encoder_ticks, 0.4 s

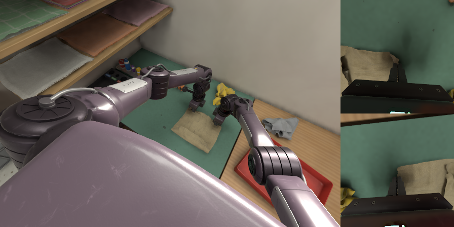R joints 51 -15 -29 15 -33 -64 -31, 568 22 13, -3 0 -100, -100 0 3, 2. L joints 61 11 -82 29 -68 -15 13, 574 177 13, -4 0 -100, 100 0 -4, 2. Torso joints 854. Base. Head 35 59. Camera 110 39 748, 42 29 -86, 57 -82 0
2625,1873,1723,2221,1677,1319,1697,2,2746,2170,1118,2373,1276,1880,2197,2,854,0,0,2048,2444,2724

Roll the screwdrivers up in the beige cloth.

2584,1918,1670,2344,1557,1304,1836,3,2735,2239,1131,2511,1275,1841,2253,4,854,0,0,2048,2444,2724
